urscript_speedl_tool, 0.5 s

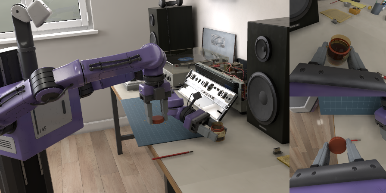R 7 423 1083, 0 100 0, 93 0 36, 44. L 222 518 1128, 69 32 -64, -68 1 -73, 53. Camera 551, -2 30 95, 100 8 0

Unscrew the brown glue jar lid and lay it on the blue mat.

speedl(in_tool([0.000, 0.000, 0.000, 0.00, 0.00, 0.01]), a=5) # right
rq_move(162) # right
speedl(in_tool([-0.014, -0.005, 0.010, 0.00, 0.00, 0.00]), a=5) # left
rq_move(139) # left
